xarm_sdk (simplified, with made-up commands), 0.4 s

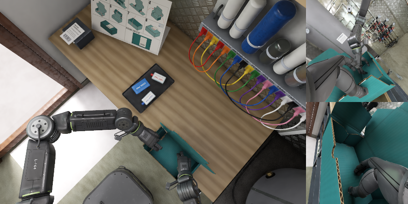R 536 -25 16, 6 0 -100, 72 69 4, 38, tips 12 14 104, 20 64 105, 6 64 105, -8 34 55, -18 33 50. L 505 131 138, 11 -28 -95, -9 95 -29, 55, tips 14 -7 105, 20 -75 106, 5 -75 105, -8 -34 55, -18 -33 50. Base. Camera 492 118 1059, 16 15 -98, 70 -72 0
right.set_servo_cartesian([536.4, -25.0, 15.6, 177.6, 2.0, 133.8])
right.set_gripper_position(397)
right.move_thumb(12.1, 14.2, 103.9)
right.move_index(19.9, 64.5, 105.4)
right.move_middle(5.5, 64.4, 105.1)
right.move_ring(-8.2, 33.9, 55.5)
right.move_little(-17.5, 33.3, 49.9)
left.set_servo_cartesian([504.7, 131.4, 138.2, -163.2, 4.4, -173.4])
left.set_gripper_position(583)
left.move_thumb(13.6, -6.8, 104.7)
left.move_index(19.8, -74.5, 105.6)
left.move_middle(5.4, -74.8, 105.2)
left.move_ring(-8.4, -33.7, 55.3)
left.move_little(-18.3, -32.8, 50.4)
base.move(0.0, 0.0, 0.0)

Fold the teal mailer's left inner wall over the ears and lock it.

right.set_servo_cartesian([536.5, -25.7, 1.7, 176.7, 1.8, 133.6])
right.set_gripper_position(377)
right.move_thumb(19.0, 16.0, 104.6)
right.move_index(19.8, 64.4, 105.4)
right.move_ring(-8.2, 34.3, 55.3)
right.move_little(-17.3, 33.3, 49.8)
left.set_servo_cartesian([521.7, 47.0, 122.1, -164.0, 4.3, -178.4])
left.set_gripper_position(578)
left.move_thumb(11.5, -6.9, 104.7)
left.move_index(19.8, -74.3, 105.6)
left.move_middle(5.4, -75.5, 104.6)
left.move_little(-18.1, -32.8, 50.5)
base.move(0.0, 0.1, 0.0)
